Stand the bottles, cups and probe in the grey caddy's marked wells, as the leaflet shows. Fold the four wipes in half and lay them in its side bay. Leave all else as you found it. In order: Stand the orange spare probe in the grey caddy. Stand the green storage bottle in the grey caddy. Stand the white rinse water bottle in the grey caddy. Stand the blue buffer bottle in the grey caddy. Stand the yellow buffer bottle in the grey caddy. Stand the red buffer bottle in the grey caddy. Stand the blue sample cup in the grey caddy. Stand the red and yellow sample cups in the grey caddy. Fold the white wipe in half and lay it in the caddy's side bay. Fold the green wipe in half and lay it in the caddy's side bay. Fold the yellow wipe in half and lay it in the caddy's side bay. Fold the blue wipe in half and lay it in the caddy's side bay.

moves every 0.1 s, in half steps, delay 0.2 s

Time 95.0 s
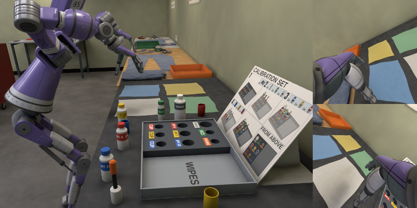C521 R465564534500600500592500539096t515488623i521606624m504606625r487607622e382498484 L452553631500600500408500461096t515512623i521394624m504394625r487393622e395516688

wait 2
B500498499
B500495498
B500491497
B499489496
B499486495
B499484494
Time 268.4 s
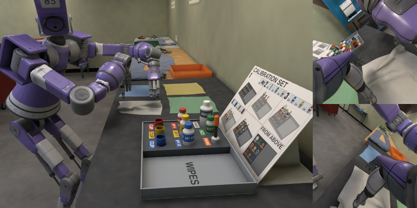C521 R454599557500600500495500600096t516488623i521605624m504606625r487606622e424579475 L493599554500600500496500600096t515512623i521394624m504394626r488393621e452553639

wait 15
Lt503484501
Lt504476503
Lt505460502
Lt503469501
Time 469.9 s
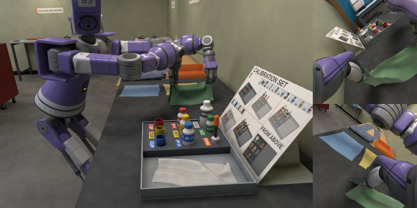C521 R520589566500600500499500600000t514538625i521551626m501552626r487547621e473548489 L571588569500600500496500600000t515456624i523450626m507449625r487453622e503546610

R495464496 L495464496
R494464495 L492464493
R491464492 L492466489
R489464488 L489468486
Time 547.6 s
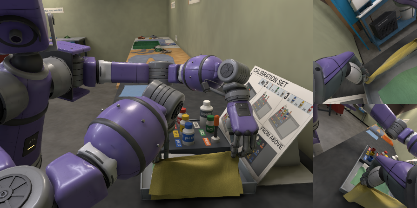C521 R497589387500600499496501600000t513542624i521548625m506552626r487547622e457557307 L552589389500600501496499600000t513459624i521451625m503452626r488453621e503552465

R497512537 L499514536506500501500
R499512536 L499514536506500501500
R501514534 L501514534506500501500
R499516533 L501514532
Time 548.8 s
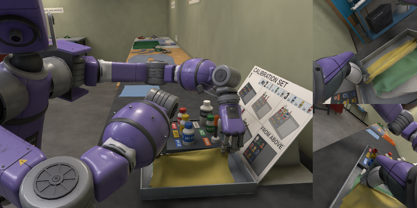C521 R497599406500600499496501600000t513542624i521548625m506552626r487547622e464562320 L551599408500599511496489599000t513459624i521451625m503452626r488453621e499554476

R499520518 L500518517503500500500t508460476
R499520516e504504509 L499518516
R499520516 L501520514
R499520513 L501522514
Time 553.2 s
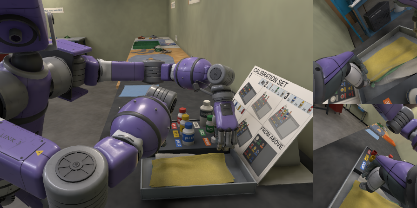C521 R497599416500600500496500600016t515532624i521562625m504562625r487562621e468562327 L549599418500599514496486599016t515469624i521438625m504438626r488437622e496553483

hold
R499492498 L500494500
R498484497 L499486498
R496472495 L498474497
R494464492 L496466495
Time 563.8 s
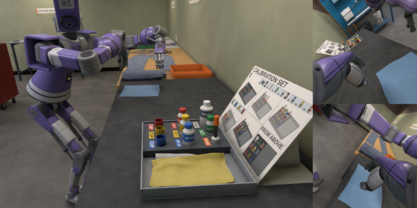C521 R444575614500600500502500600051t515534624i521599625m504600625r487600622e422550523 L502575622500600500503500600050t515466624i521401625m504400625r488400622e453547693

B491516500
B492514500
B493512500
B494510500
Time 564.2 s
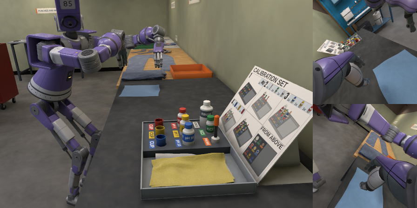C521 R442575622500600500502500600051t515534624i521599625m504600625r487600622e420550532 L500575631500600500503500600050t515466624i521401625m504400625r488400622e451547701

B495508500
B497506500
B498505500
hold
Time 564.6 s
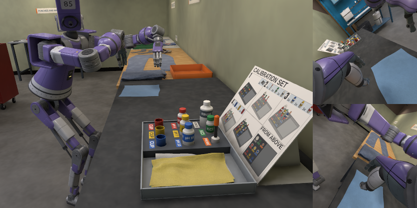C521 R441575627500600500502500600051t515534624i521599625m504600625r487600622e419550537 L499575636500600500503500600050t515466624i521401625m504400625r488400622e450547706

hold
hold
hold
hold
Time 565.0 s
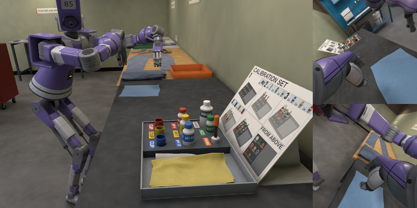C521 R441575629500600500502500600051t515534624i521599625m504600625r487600622e419550538 L499575637500600500503500600050t515466624i521401625m504400625r488400622e450547708

hold
R500508500 L500508500
R500518500 L500518500
R502536499 L502536499
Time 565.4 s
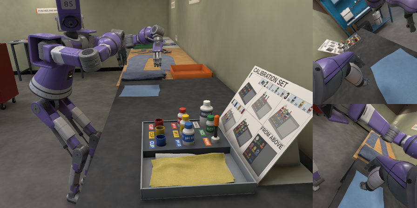C521 R441575628500600500502500600051t515534624i521599625m504600625r487600622e419550538 L499575637500600500503500600050t515466624i521401625m504400625r488400622e450547707

R504550499 L502548499
R504562499500502500500 L502562496
R504566499 L503566498
R502566499 L500568497500502500500
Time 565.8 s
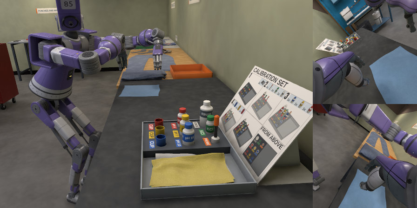C521 R442582628500600500502500600051t515534624i521599625m504600625r487600622e418554538 L499582637500600500503500600050t515466624i521401625m504400625r488400622e449550708

R503566498 L500568497
R503560500 L502562499
R503552500497502500500e494520499 L502552499e497514500
R503540500e496514501 L500540500
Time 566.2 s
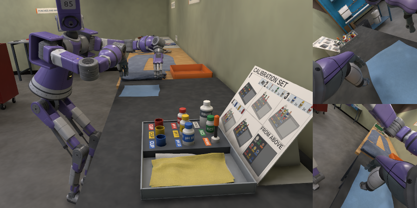C521 R442595628500600501503499600051t515534624i521599625m504600625r487600622e416562537 L499595636499600500504500600050t515466624i521401625m504400625r488400622e448556708

R502534499500500500500e494512499 L500534500
R500532500 L500532500
R499534498 L500532500
R500532500 L500532500
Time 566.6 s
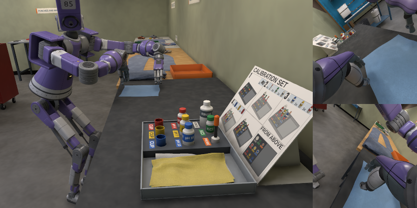C521 R443604628500600500504500600051t515534624i521599625m504600625r487600622e415565537 L499605636499600500504500600050t515466624i521401625m504400625r488400622e448558708

R500530500 L500530500
R500528500 L500528500
R500524500 L500526500
R500516500 L502516499
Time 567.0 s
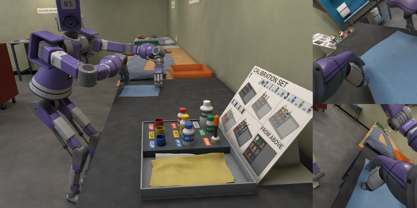C521 R443611628500600500503500600051t515534624i521599625m504600625r487600622e414569537 L499611636500600500504500600050t515466624i521401625m504400625r488400622e448561707

R500510500 L500510500
R500508500 L500508500
R500508500 L500508500
R500506500 L500506500
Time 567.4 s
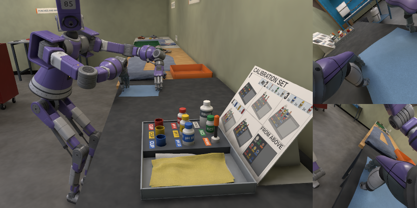C521 R443615628500600500503500600051t515534624i521599625m504600625r487600622e413571538 L500615636500600500504500600050t515466624i521401625m504400625r488400622e447563706

R500504500 L500504500
R500504500
L500504500
hold
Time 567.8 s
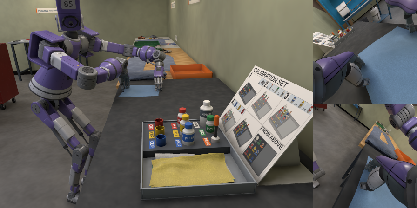C521 R443616628500600500503500600051t515534624i521599625m504600625r487600622e413571538 L499616636500600500504500600050t515466624i521401625m504400625r488400622e447563706

R500504500
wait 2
Li500510501m500515500r500513501
Li500518502m500517500r499518501
Li500518501m500516500r500518501
Li500513500m500514500r500513499
L501506502502500499500i500510499m500510500
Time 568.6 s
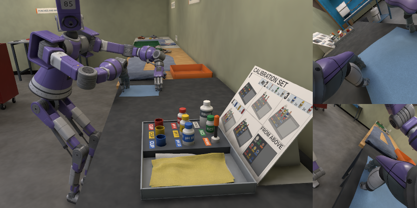C521 R443616628500600500503500600051t515534624i521599625m504600625r487600622e413572538 L499616636500600500504500600039t515466624i521413627m504412625r487414623e447563706

Li500508499
hold
hold
hold
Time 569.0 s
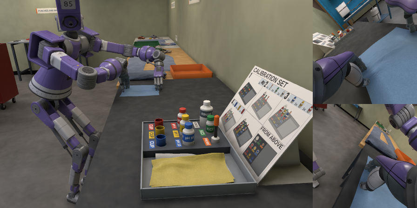C521 R443616628500600500503500600051t515534624i521599625m504600625r487600622e413572538 L499616636500600500504500600029t515466624i521423626m504421626r487424622e447563706

Ri500495500m500493500r500493500
Ri500484502m500483500r500482501
Ri500483502m500483500r500482501
Ri500485500m500485500r500483500
Rm500488500
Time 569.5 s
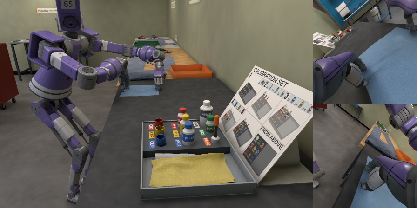C521 R443616628500600500503500600041t515534624i521590627m504591625r487588622e413572538 L499616636500600500504500600028t515466624i521424625m504421626r487424622e447563706

Ri500491499
Ri500493499
hold
hold
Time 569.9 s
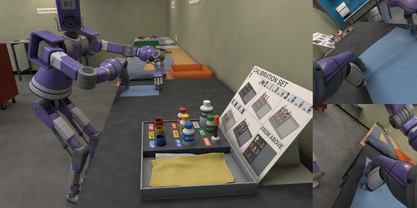C521 R443616628500600500503500600029t515534624i521579626m504576625r487576622e412572538 L499616636500600500504500600028t515466624i521424625m504421626r487424622e447563706

hold
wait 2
R500502500 L501502504
R500498500 L501498504
R500494500 L501496502
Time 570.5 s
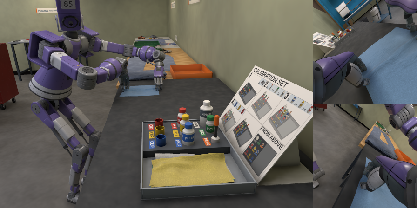C521 R443616628500600500503500600026t515534624i521575625m504576625r487576622e413572538 L499616636500600500504500600028t515466624i521424625m504421626r487424622e447563706

R500492500 L500494500
L500494500
hold
hold
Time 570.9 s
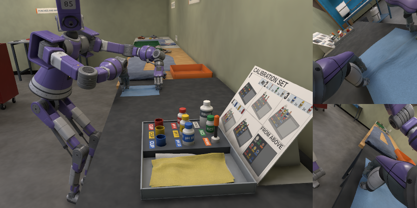C521 R443615628500600500503500600026t515534624i521575625m504575625r487576622e413571538 L499615636500600500504500600027t515466624i521424625m504424626r487424622e447563707

hold
R501500502t500492500i500495500m500495500r500494500 L500500497500498500500t500508500i500505500m500505500r500505500
R501500504500498500500 L499500496
R501500504500496500500i500495500m500495500r500494500 L500500493500496500500i500505500m500505500r500505500
R501500504500494500500t500499500i501500500m501500500r500496500 L501500494500494500500t500501500i500501500m500501500r500505500
R502498506t500506499i500498500m500500499 L501500494t501493499i500503499m500501499
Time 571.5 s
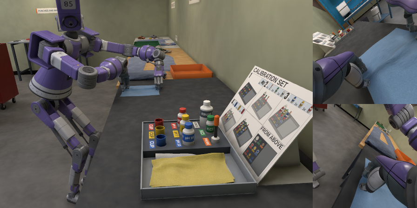C521 R443615628500600500503500600027t515530624i521572625m504573625r487573622e413571538 L500615636500600500503500600028t515469624i521427626m504427626r487426622e447563707

R502498506500496500500t500499500i500498500m500497500 L499500496498496501500t500501500i500503500m500503500r500502500
R502500506500496500500t500504499i500497499m500497499 L500500493498496501500t500496499i500504499m500503499
R501500504500494500500t501510497i500493498m500495499 L501500494500494500500t501490497i500507499m500505499r500504500
R501500504t500498500i500499500m500499500 L501500494t500503500i501500500m500501500r500500499
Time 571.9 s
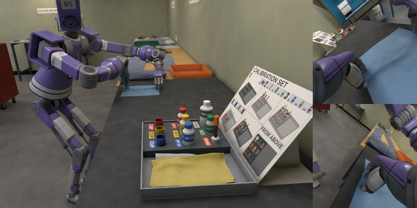C521 R443615630500600500500500600025t515529624i521569625m504571625r487568622e414571539 L500615635500600500500500600025t515470624i521431625m504430625r487432622e447563707

R500502503500496500500i500501501 L500502497500496500500i500498501r500499500
R500504503t499492502 L499504498t499508502r500498500
R500506500 L500506500
L500504500
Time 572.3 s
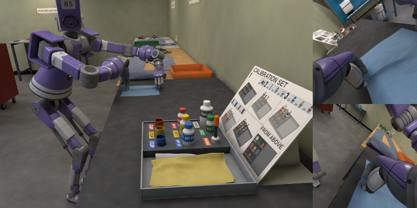C521 R443615630500600500497500600019t515532623i521565624m504567625r487567622e415571541 L500615634500600500497500600019t515468623i521435625m504434625r487434621e447563706

R500504500
L499502498
R500502500
R500502500 L500502500
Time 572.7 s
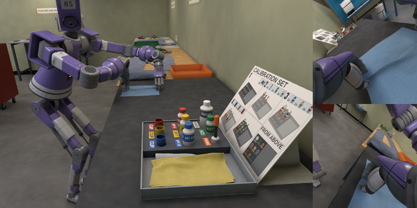C521 R443615631500600500496500600025t515526624i521567625m504567625r487567622e414571541 L500616634500600500496500600026t515473624i521433625m504433625r487432621e447563706

hold
hold
hold
Rt500506500i500495500m500496500r500494500 Lt500495500i500505500m500504500r500505500
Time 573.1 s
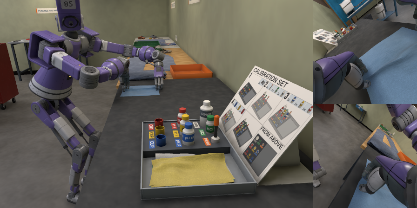C521 R443616631500600500496500600025t515526624i521567625m504567625r487567622e414572541 L500616634500600500496500600026t515473624i521433625m504433625r487432621e447564706

hold
Ri500495500m500496500r500494500 Lt500495500i500506500m500505500r500505500
Rt500505500i500495500m500496500r500494500 Lt500496500i500506500m500505500r500505500
Rt500505500i500495500m500496500r500494500 Lt500496500i500506500m500505500r500505500
Rt500505500i500495500m500496500r500494500 Lt500496500i500507499m500505500r500505500
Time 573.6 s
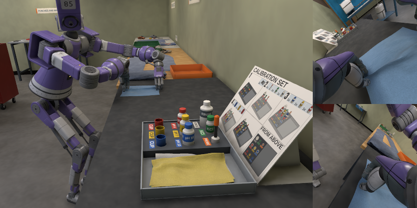C521 R443616631500600500496500600016t515531625i521562625m504563625r487561622e414572541 L500616633500600500496500600016t515468624i521437626m504438625r487438622e447564706

Rt500507499i500495500m500495500r500494500 Lt500496500i500508499m500505500r500505500
Rt500507499i500495500m500495500r500494500 Lt500496500i500507499m500505500r500505500
Ri500494500m500495500r500494499 Lt500495500i500506500m500505500r500505500
Rt500505500i500494499m500495500r500494499 Lt500495500i500506500m500505500r500505500
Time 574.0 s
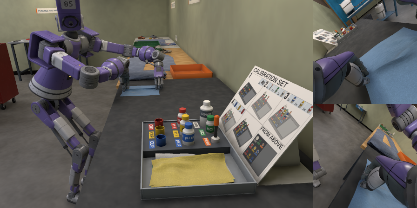C521 R443616631500600500496500600005t515536625i521556626m504557625r487553622e414572541 L500616634500600500496500600005t515464625i521444626m504444625r487444622e447564706

Rt500505500i500493498m500495500 Lt500494500i500507499m500505500r500505500
Rt501506500i500494498m500495500 Lt500493500i500507498m500506500r500505500
Rt501503499m500494499 Lt500492499i500504498m500506499
Rt501505498i499498499m500498499 Lt501488496i499509497m500504498
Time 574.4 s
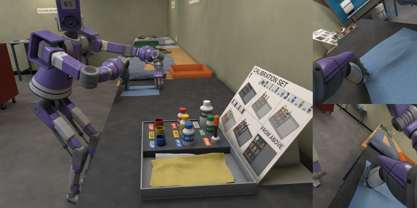C521 R443616631500600500496500600000t514539625i522552626m504553626r487547621e414572541 L500616633500600500496500600000t515462626i521448626m504448626r487450622e447563706

Rt502522492i498489496m501494497 Lt503472487i498518492m501508495
Rt505537482i497481491m501490494 Lt506460477i497524487m501511493
Rt507546473i497474486m501486492 Lt507459475i497526486m501512493
Li497527485
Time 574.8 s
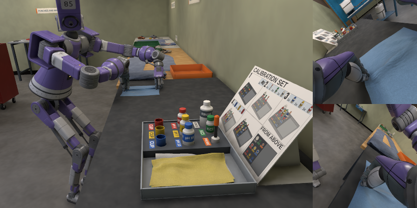C521 R443616631500600500496500600000t514539625i521551626m504552626r487547621e414572541 L500616634500600500496500600000t513455624i520451625m504452625r487453622e447564706

Ri496476487
Li496525486
Rt507540475
hold
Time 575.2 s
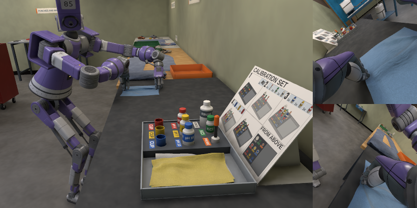C521 R443616631500600500496500600000t514543624i522549625m507554627r487547621e415572541 L500616634500600500496500600000t513453623i522453625m505452625r487453622e447564706

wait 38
R500500500 L500498500
R500496500 L500494500
R500494500 L500492500
R500492500 L500490500
R500490500 L500490500
R500490500 L500490500
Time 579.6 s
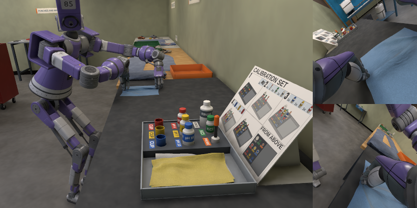C521 R443615631500600500496500600000t514543624i522549625m507554627r487547621e415571541 L500615634500600500496500600000t513452623i522453625m505451626r487453622e447563707

R501490502 L500490500
R501488502 L500490500
R500486500 L500488500t502504501i499497501m499498500r500496500
R500486500 L498486501t501505501i500497501
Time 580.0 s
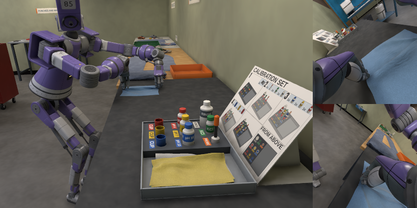C521 R443613631500600500496500600000t514543624i522549625m507554627r487547621e415570541 L500613634500600500496500600000t513452623i522453625m505451626r487453622e447562707

R500488500 L499486498i500498500m499498500r500497500
R500490500 L499490498t501496498i500504499m499500500
R500494500 L500494500t501496498i500502499
R502496499 L500496500t501500499i500499500m500499500
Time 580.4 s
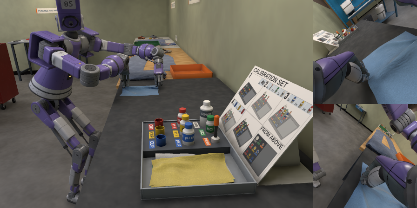C521 R443610631500600500496500600000t514543624i522549625m507554627r487547621e416569541 L499610634500600500496500600000t514456624i522449626m504450625r487449622e447561707

L500498500t501500500m500500499
Lt501498499i500502499
R500500500
hold
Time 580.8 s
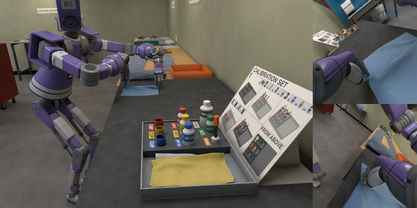C521 R443609631500600500496500600000t514543624i522549625m507554627r487547621e416569541 L499609634500600500496500600000t513456623i522449626m503449625r487449622e447561707

Lm500501500
hold
Lt500509501i499490502m501490500r500492500
Lt500511501m501491500r501492500
Li498491501m501491500r502489501
Li498486502m500487503r501483504
Li499485502m500486503r500483504
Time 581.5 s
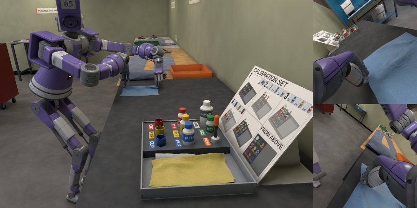C521 R443609631500600500496500600000t514543624i522549625m507554627r487547621e416569541 L499609634500600500496500600008t514464624i522441627m504441625r488442622e447561707

Lt501500500i499485501m500486502r500484502
Li500488500m500487501r500487500
Li500488499m500487499r500488499
Li500487499m500487500r499488498
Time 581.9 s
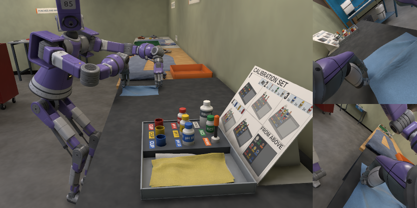C521 R443609631500600500496500600000t514543624i522549625m507554627r487547621e416569541 L499609634500600500496500600025t514467624i520426629m504427628r489424626e447561707

Li500487498m500487498r499488498
Li501487497m500487498r499488497
Li501490498m500489498r500491498
hold
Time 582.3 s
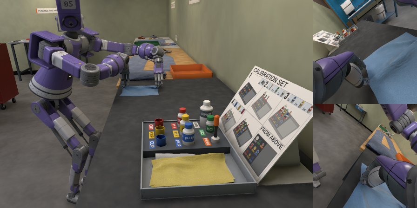C521 R443609631500600500496500600000t514543624i522549625m507554627r487547621e416569541 L499609634500600500496500600043t514466624i520408627m504409627r488407624e447561707

hold
L498502507
L496506511
L493510518
